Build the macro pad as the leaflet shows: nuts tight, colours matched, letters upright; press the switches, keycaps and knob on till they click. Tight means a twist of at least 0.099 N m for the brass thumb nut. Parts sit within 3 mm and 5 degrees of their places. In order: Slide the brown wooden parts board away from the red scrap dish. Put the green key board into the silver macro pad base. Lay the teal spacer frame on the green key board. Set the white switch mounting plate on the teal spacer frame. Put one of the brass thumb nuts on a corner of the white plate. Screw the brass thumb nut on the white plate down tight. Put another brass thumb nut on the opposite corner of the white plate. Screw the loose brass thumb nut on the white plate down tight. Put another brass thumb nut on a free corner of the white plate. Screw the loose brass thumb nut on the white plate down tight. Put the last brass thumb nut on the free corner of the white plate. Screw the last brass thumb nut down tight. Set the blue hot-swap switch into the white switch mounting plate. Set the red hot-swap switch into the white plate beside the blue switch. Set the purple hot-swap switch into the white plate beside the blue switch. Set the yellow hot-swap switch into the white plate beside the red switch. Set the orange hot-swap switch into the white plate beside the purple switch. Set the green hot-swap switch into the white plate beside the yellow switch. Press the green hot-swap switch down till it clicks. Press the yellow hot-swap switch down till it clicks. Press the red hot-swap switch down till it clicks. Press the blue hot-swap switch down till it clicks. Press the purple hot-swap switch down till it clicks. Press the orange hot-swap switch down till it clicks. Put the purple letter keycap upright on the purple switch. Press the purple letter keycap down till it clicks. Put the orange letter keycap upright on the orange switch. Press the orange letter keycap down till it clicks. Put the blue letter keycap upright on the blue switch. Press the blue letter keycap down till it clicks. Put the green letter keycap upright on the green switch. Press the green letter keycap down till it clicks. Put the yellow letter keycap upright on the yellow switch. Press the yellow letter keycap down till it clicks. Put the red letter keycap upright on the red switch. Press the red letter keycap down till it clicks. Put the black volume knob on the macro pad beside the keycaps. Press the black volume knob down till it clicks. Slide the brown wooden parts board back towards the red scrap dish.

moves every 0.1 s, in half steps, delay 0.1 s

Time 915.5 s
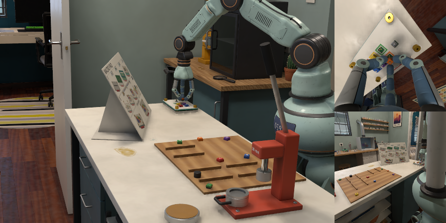C515 R522633813500600500586500552015t500484646i514508647m487508647e571517765

R500512500
R500508500
R498504499
R500502500
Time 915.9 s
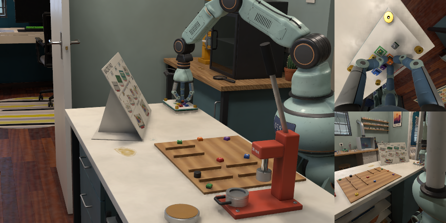C515 R522636813500600500586500551015t500485646i513508647m486508647e570518766

R501502498
hold
R502500501
hold
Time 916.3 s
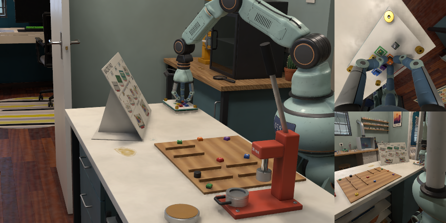C515 R522636813500600500586500551015t500485646i513508647m486508647e570518766

R500500500i497498499m503498499
Rt500501500i499499500m501499500
Rt500499500i501501500m499501500
Rt500497500i502502500m498502500
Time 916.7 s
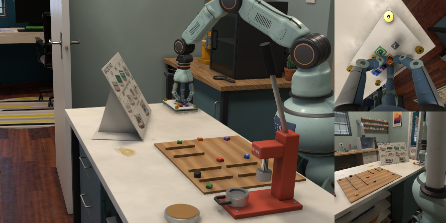C515 R522636813500600500586500551016t500485646i514508647m486508647e570518766

hold
hold
Rt500501500m499500500
Rt500501500i501500500
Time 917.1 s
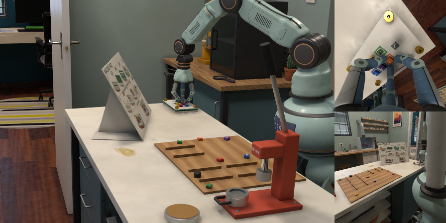C515 R522636813500600500586500551020t500482646i515510647m484510647e570518766

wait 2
R500492500
R498482499t500497500i502501500m497502500
R499468490500498500500i503502500
R502460475t500496501
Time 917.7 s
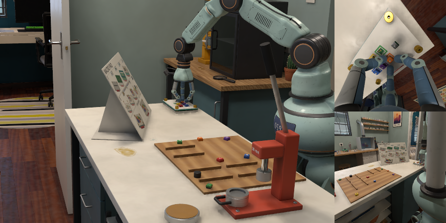C515 R522634813500600500586500551021t500482646i516510647m483510647e571517765

R504466443500492500500i502501500
R504480410498488499500
R503490388498484499500
R503496381500482500500
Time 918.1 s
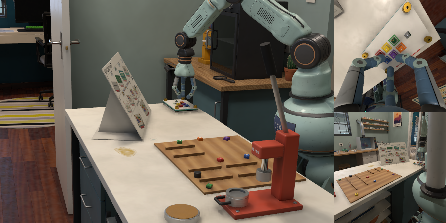C515 R523628801500600500583500555028t500478647i519511647m481511647e572508757

R505500377500480500500
R505500377498478499500
R503498378498476499500
R505498375498474499500
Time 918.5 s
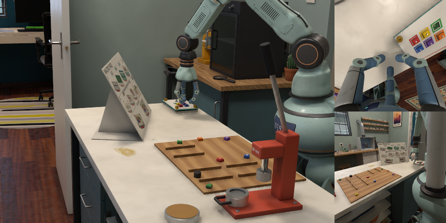C515 R524627775499600501574500567028t500478647i519511647m481511647e572499743

R506498376498474499500
R504500376498472499500
R504500376498470499500
R504498379498470499500
